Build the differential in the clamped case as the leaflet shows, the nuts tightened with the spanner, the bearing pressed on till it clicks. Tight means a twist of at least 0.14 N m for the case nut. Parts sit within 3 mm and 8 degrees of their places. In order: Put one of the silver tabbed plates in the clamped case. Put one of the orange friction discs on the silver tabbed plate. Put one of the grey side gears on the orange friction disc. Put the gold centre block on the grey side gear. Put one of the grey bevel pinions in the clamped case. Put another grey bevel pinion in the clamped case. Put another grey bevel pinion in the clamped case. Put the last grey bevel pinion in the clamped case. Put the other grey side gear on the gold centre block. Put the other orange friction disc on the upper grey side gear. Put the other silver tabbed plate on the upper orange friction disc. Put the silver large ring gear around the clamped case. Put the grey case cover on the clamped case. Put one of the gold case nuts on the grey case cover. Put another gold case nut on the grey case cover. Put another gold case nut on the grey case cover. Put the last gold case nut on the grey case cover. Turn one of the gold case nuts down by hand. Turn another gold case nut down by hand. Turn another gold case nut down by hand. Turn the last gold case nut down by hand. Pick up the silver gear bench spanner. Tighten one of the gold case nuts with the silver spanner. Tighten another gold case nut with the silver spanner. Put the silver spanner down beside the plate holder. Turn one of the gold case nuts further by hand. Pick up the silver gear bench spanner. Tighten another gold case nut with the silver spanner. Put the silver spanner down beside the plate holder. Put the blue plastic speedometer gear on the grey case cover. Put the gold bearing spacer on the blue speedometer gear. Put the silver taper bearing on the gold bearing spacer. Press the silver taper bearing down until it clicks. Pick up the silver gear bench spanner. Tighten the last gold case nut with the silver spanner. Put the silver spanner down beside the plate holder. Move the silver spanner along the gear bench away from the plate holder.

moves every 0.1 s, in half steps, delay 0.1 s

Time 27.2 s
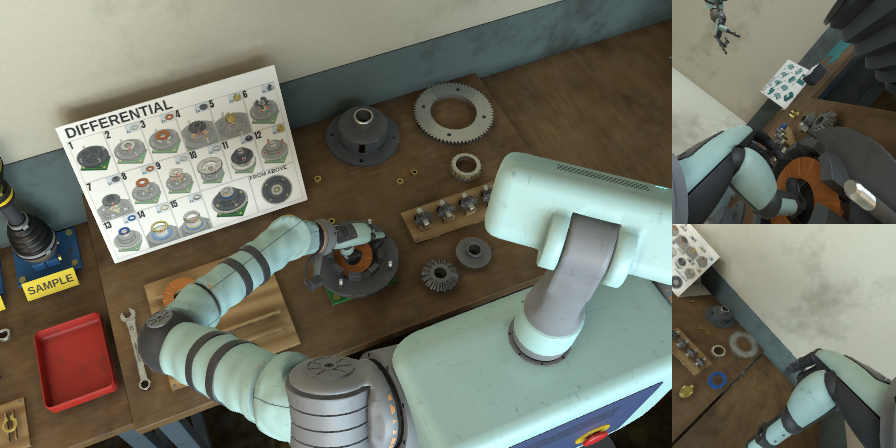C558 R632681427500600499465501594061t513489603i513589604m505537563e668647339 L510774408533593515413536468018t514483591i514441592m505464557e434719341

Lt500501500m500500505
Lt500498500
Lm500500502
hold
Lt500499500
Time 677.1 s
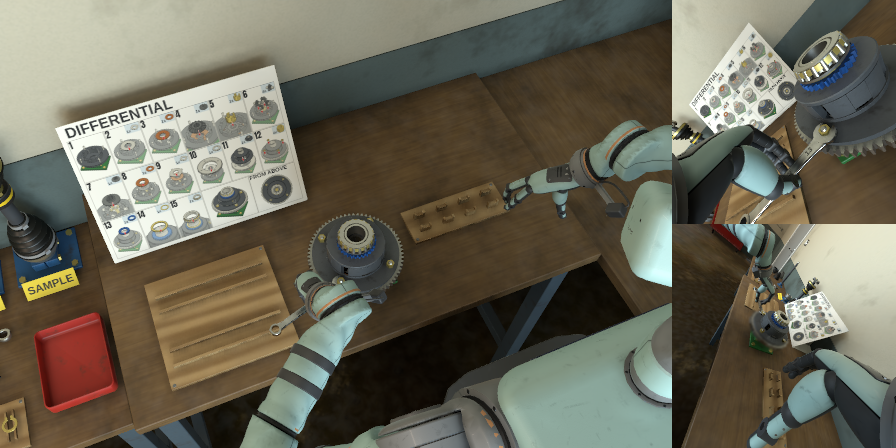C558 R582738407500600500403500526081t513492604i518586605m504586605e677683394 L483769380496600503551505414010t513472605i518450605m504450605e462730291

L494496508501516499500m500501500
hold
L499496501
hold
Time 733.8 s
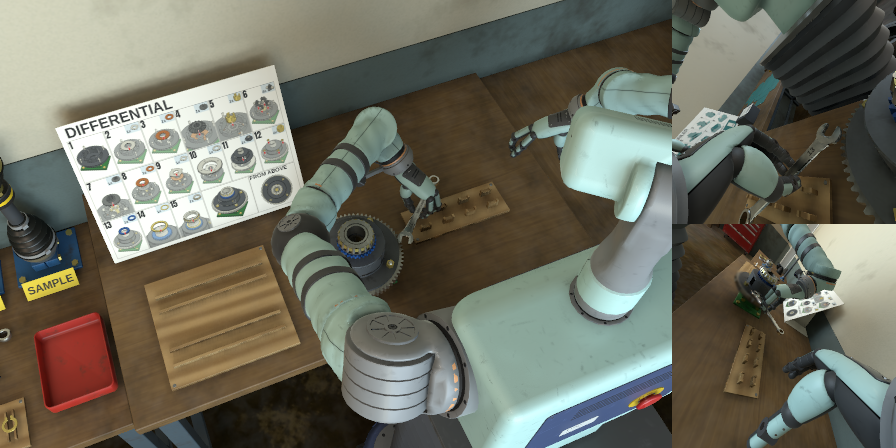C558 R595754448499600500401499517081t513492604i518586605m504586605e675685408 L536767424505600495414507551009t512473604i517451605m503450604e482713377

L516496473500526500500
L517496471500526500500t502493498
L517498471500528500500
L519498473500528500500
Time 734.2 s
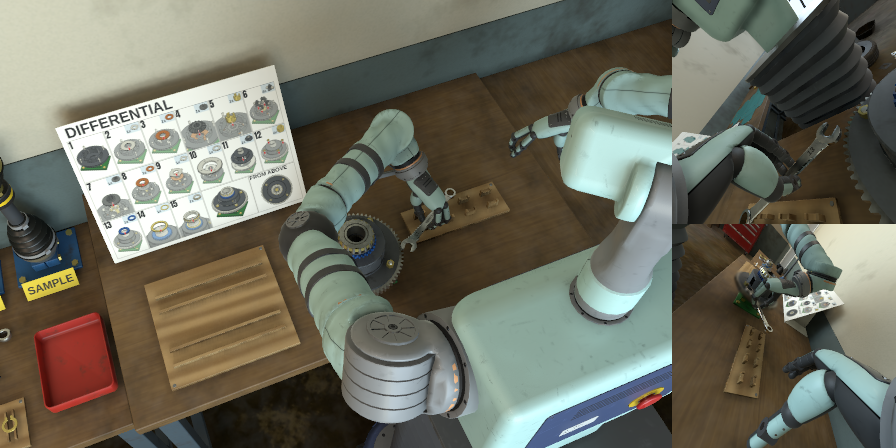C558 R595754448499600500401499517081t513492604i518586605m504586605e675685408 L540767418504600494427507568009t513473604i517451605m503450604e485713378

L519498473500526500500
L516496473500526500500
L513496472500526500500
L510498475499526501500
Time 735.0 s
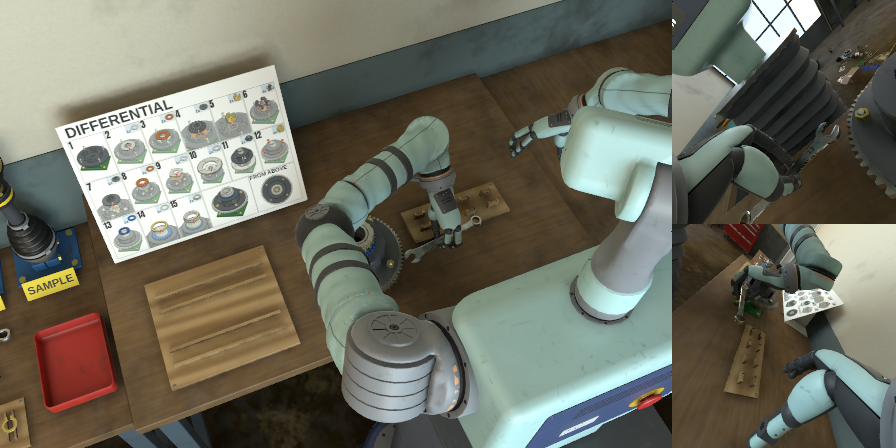C558 R595754448499600500401499517081t513492604i518586605m504586605e675685408 L545767408501600493459507591009t513473604i517451605m503451604e491712381

L500498479500526500500t500493498
L501498480500526500500
L500498482500526500500
L498498480500526500500
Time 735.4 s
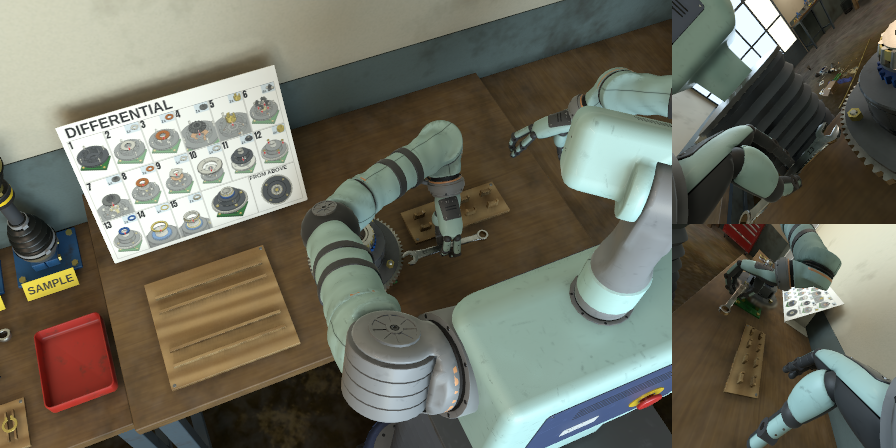C558 R595754448499600500401499517081t513492604i518586605m504586605e675685408 L545767404500600492479507597009t513473604i517451605m503451604e493711381

L500496479500526500500
L500498479500528500500
L500498482500526500500
L500498482500524500500
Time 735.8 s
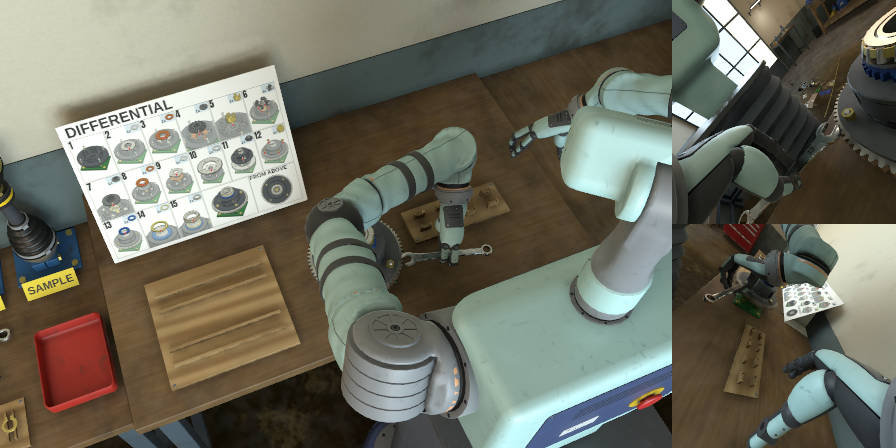C558 R595754448499600500401499517081t513492604i518586605m504586605e675685408 L545768400498600493499507600009t513473604i517451605m503451604e494711382

L498498483500520500500
L494498487500514500500
L489498491500508500500
L486498494
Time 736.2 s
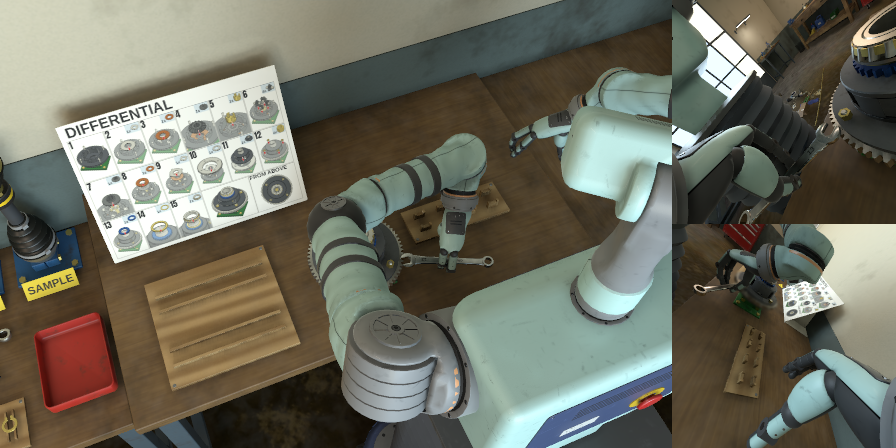C558 R595754448499600500401499517081t513492604i518586605m504586605e675685408 L544768398497600493510507599009t513473604i517451605m503451604e494710382

L490498495
hold
hold
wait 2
Lt499493498
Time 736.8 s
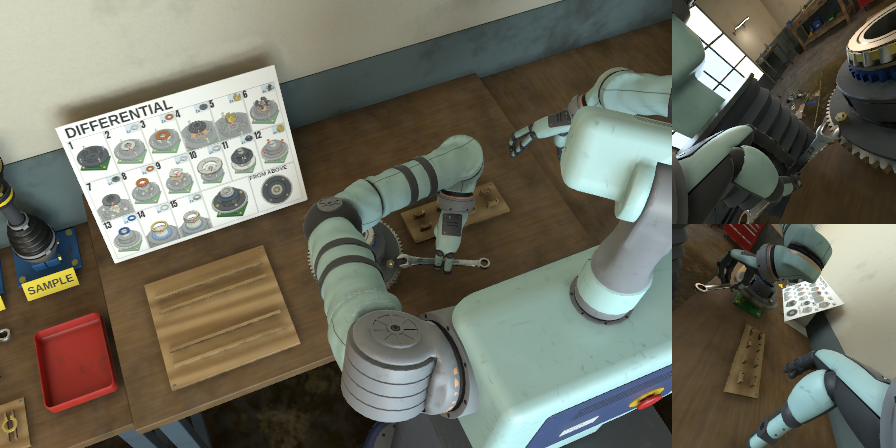C558 R595754448499600500401499517081t513492604i518586605m504586605e675685408 L543768398497600493510508599009t513473604i517451605m503451604e493710382

hold
L497498500
hold
hold
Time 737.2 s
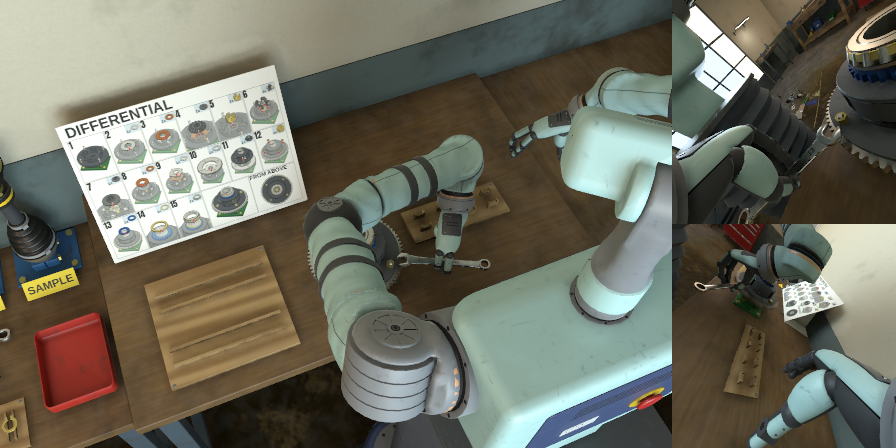C558 R595754448499600500401499517081t513492604i518586605m504586605e675685408 L543768398497600493510508599009t512473604i517451605m503450604e493710382

hold
L499498499500498500500
L496500501500496500500
L494500503500496500500
L494500503501496501500
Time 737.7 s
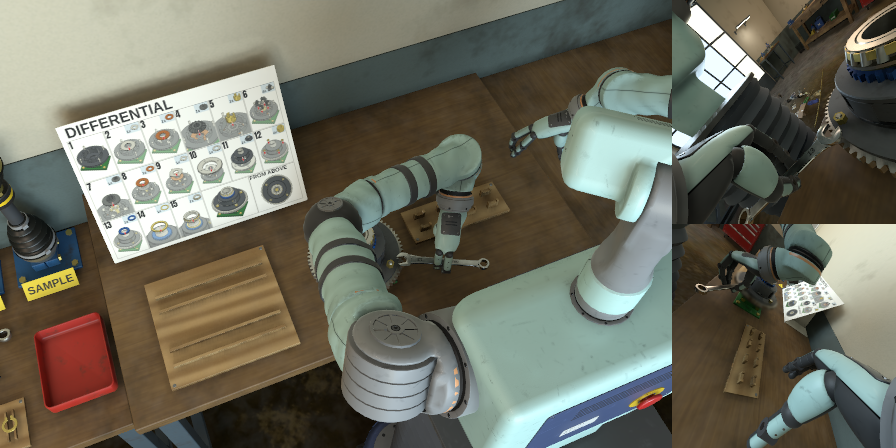C558 R595754448499600500401499517081t513492604i518586605m504586605e675685408 L542768399497600492509508599009t512473604i517451605m503450604e493711382

L494498500
L492498497
L490498495
L490496495
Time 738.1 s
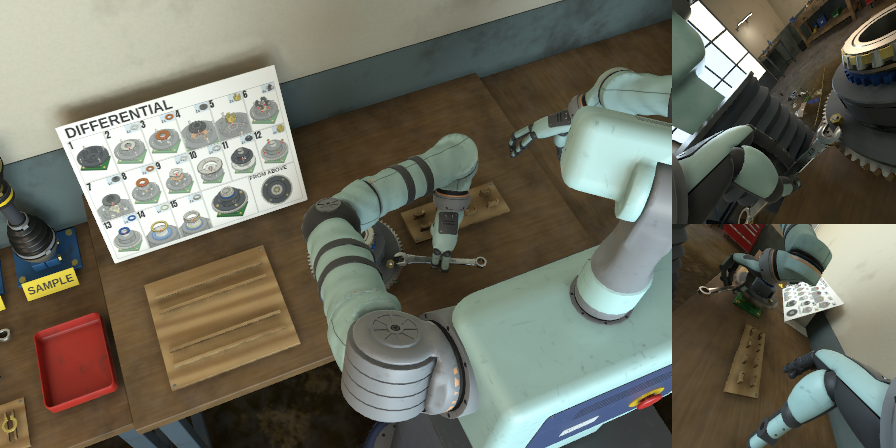C558 R595754448499600500401499517081t513492604i518586605m504586605e675685408 L541769399497600493507507599009t512473604i517451605m503450604e492711381

L493496495
L495496497t501493499
hold
hold
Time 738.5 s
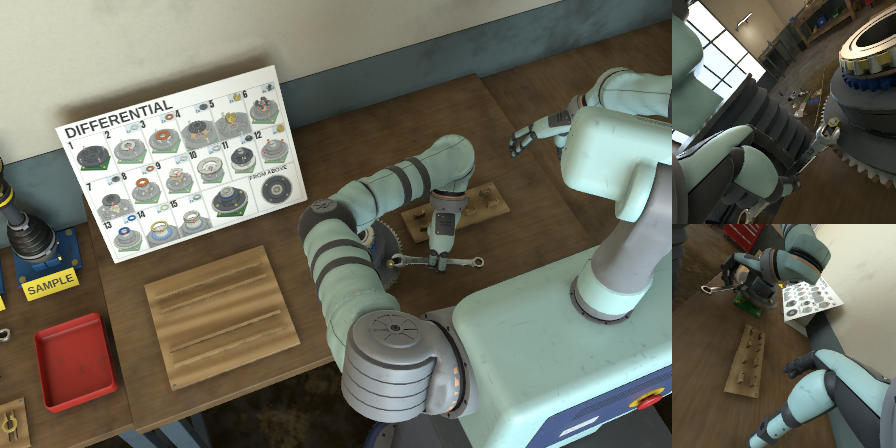C558 R595754448499600500401499517081t513492604i518586605m504586605e675685408 L540769399497600493507507599010t512473604i517451605m503450604e491711381

hold
L499498499
L501498499t502492498m500502500
hold
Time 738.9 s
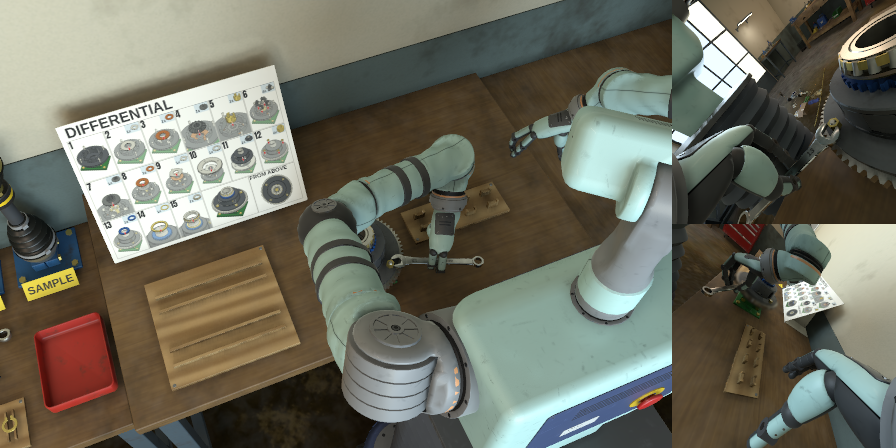C558 R595754448499600500401499517081t513492604i518586605m504586605e675685408 L540769399497600493507507599010t512473605i517451605m503451604e491711381

hold
hold
hold
hold
hold
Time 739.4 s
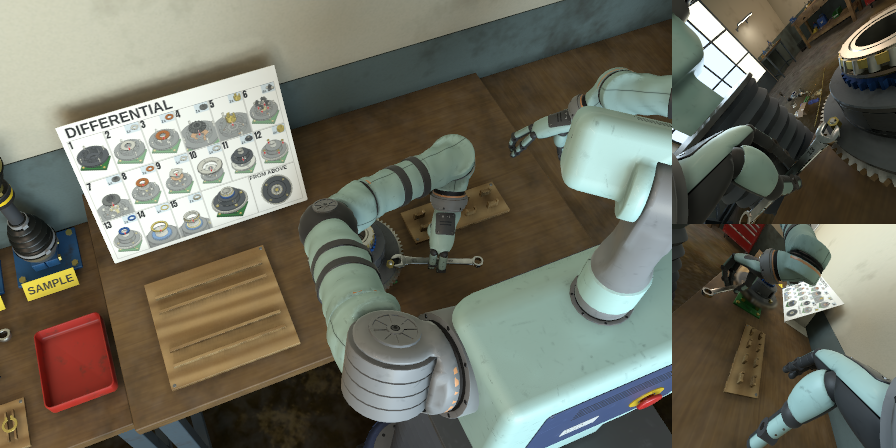C558 R595754448499600500401499517081t513492604i518586605m504586605e675685408 L540769399497600493507507599010t513473605i517451605m503451605e492711381

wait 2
L499496499
L496496498
L495496497
L495498497
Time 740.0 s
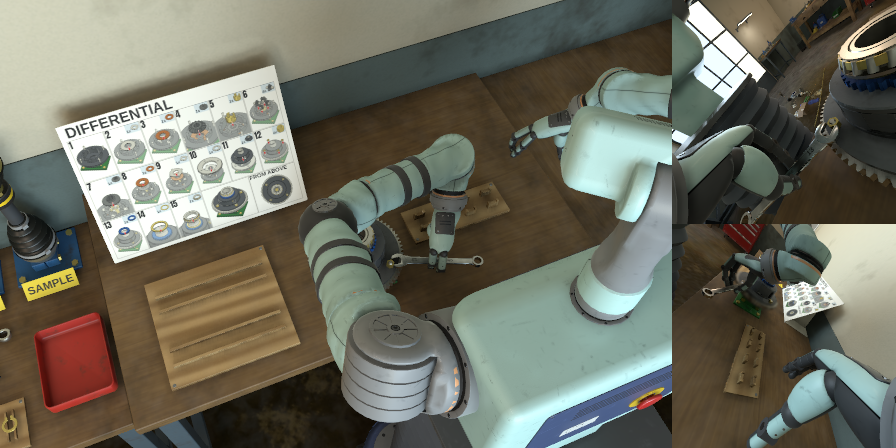C558 R595754448499600500401499517081t513492604i518586605m504586605e675685408 L540769399497600493507507599009t512473605i517451605m503451605e491710381

L493498495
hold
hold
hold
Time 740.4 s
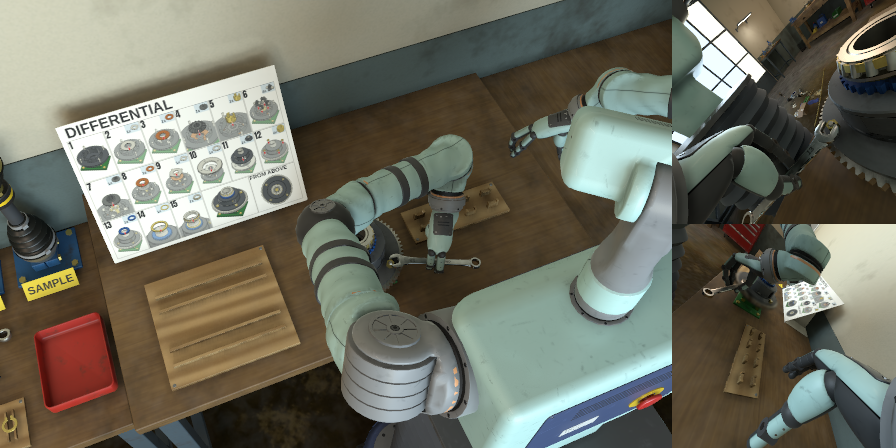C558 R595754448499600500401499517081t513492604i518586605m504586605e675685408 L539769399497600493507507599010t513473605i517451605m503451605e491711381

L506496500
L510494502
L513494502500498500500
L514494504501494499500
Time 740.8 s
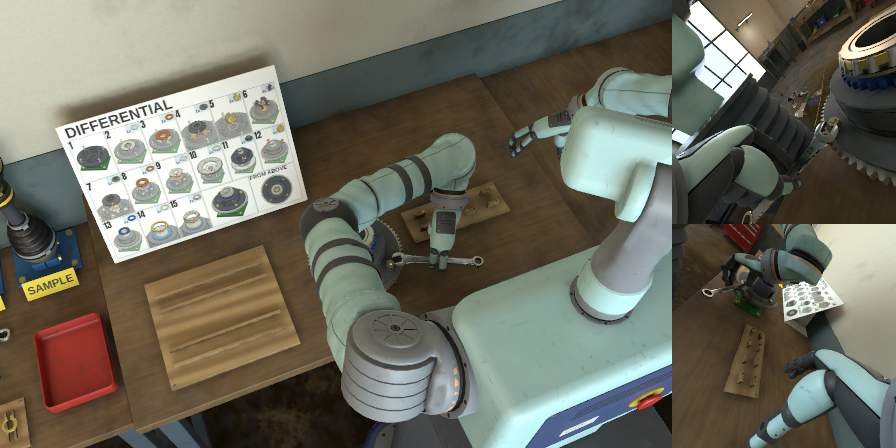C558 R595754448499600500401499517081t513492604i518586605m504586605e675685408 L541768399497600493507508599010t513473605i517451605m503451605e493710382

L509492510503486497500
L506490516503480497500
L505490520504476496500
L506488524504472496500
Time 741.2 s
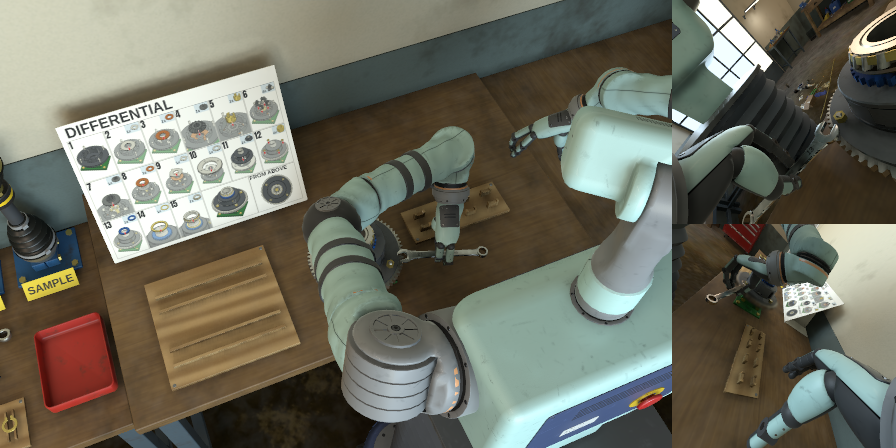C558 R595754448499600500401499517081t513492604i518586605m504586605e675685408 L543767403500600495493505600010t513473605i517451605m503451605e493710382

L506488524504472496500t500492498m500502499
L503490524504472496500
L496492525503468497500
L490492528501466499500
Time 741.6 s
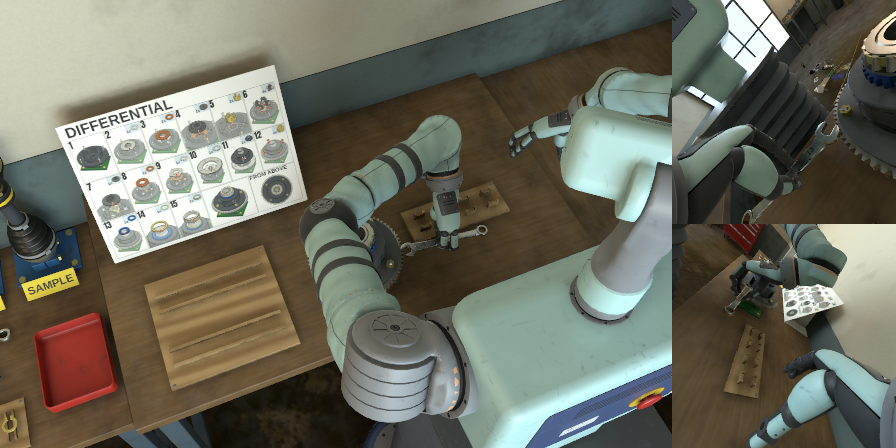C558 R595754448499600500401499517081t513492604i518586605m504586605e675685408 L544765409503600497471503596009t512473605i517451605m503450605e491710381

L484494530503464500500
L481494530503462500500
L479494530500462500500
L480494529500464500500
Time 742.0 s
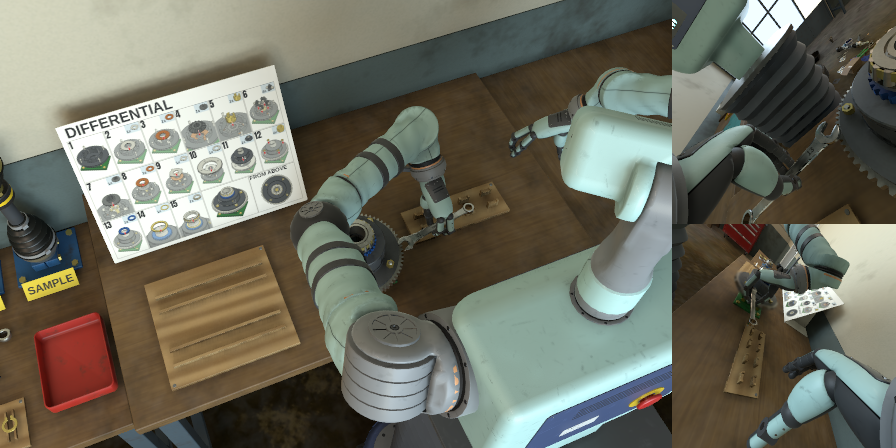C558 R595754448499600500401499517081t513492604i518586605m504586605e675685408 L541765417503600499445503583009t512473605i517451605m503450605e488710380

L481494530500462500500
L481494530501462499500
L479494530503462500500
L479494530500462500500
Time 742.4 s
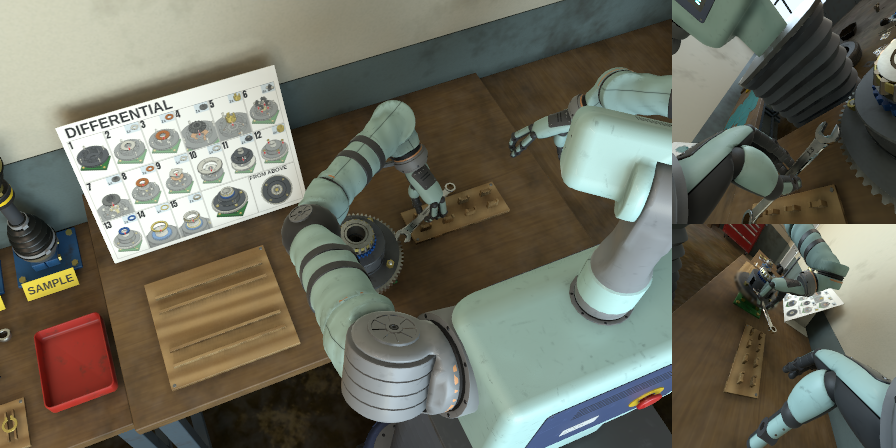C558 R595754448499600500401499517081t513492604i518586605m504586605e675685408 L536764424503600500423503564009t512473605i517451605m503450605e484711379

L479494530500462500500
L479494530500464500500
L470490530501464499500
L460484528503462500500
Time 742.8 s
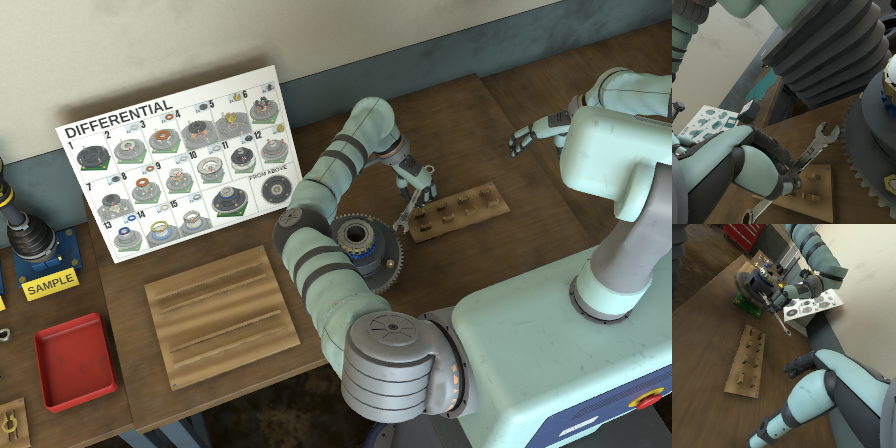C558 R595754448499600500401499517081t513492604i518586605m504586605e675685408 L531763432504600500409503540009t512473605i517451605m503450605e480710378

L452480527501462501500
L447480528500462500500
L447478528500462500500
L445478525500462500500
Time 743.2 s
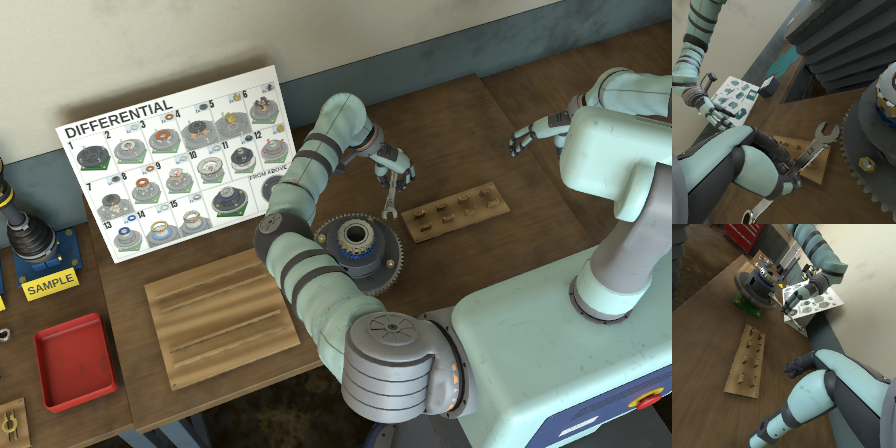C558 R595754448499600500401499517081t513492604i518586605m504586605e675685408 L520760438503600501401503512009t512473605i517451605m503450605e473708375

L437476516501464499500
L429474507503466500500e452484476
L421474496500470500500
L416474484500476500500
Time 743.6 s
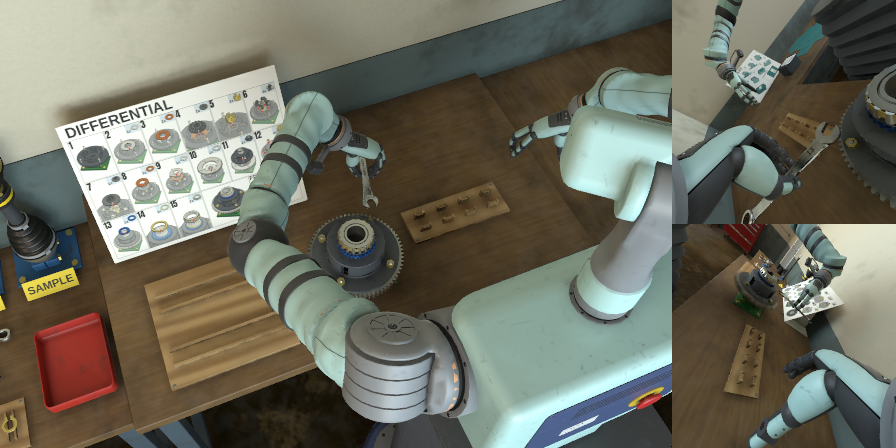C558 R595754448499600500401499517081t513492604i518586605m504586605e675685408 L505755441502600502401503486009t512473605i517451605m503450605e463705369

L416478476500480500500
L418482469500484500500t500492497i500504499
L420490462500488500500
L423498456500492500500
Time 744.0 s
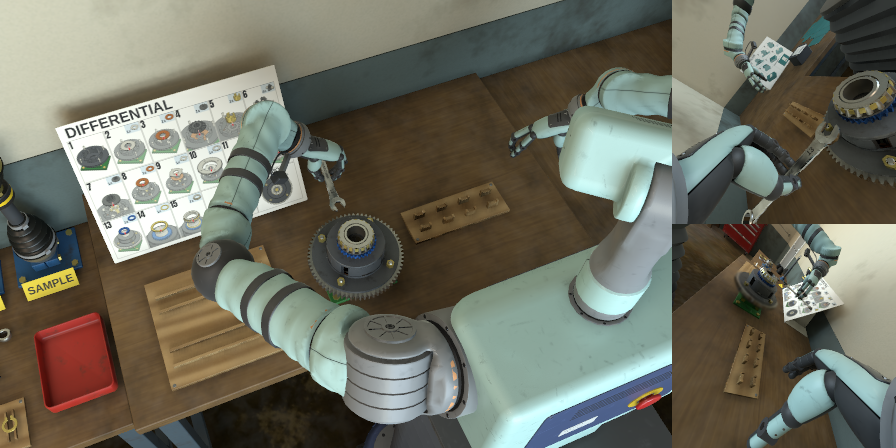C558 R595754448499600500401499517081t513492604i518586605m504586605e675685408 L487752435502600503404503473009t512473604i518450605m503450605e452704358

L425502452500496500500
L429506448500496500500
L437514444
L441522437
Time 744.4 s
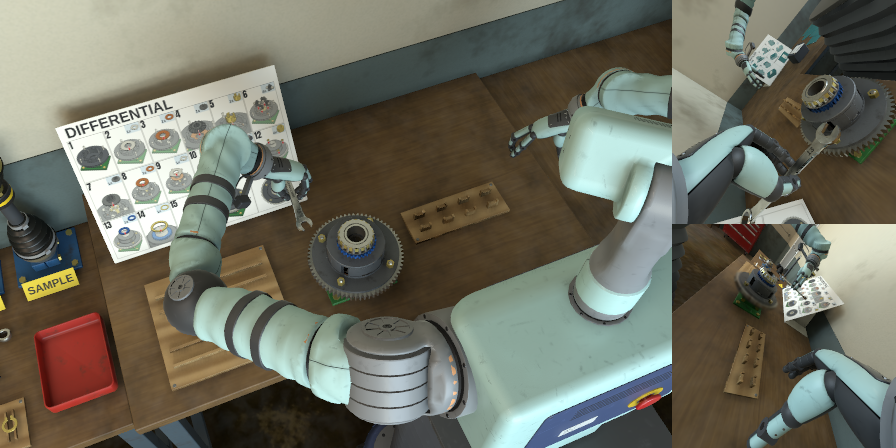C558 R595754448499600500401499517081t513492604i518586605m504586605e675685408 L471754424502600503405503470009t512472604i518450605m503450605e445704346

L448526433e476498443
L453530432
L453532432
L456532432
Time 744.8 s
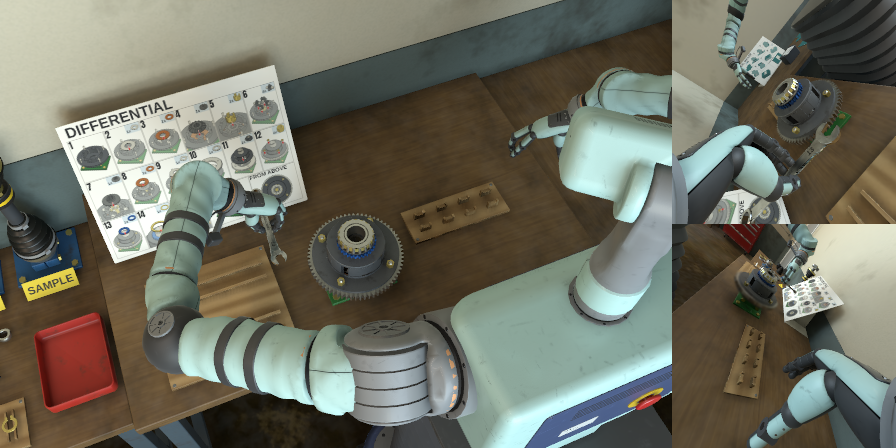C558 R594754448499600500401499517081t513492604i518586605m504586605e675685408 L460761409502600503405503470009t512472604i518450605m503450605e440704332

L459536440
L466540450
L472544460
L479546468
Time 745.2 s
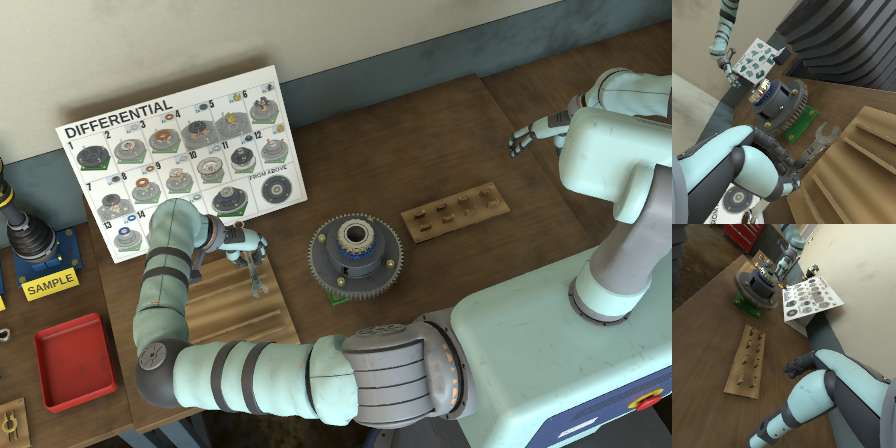C558 R594754448499600500401499517081t513492604i518586605m504586605e675685408 L452770398502600503405503470009t512472604i518450605m503450605e439707324

L484546474
L487544477t501493498m501504498
L491532484
L493518490
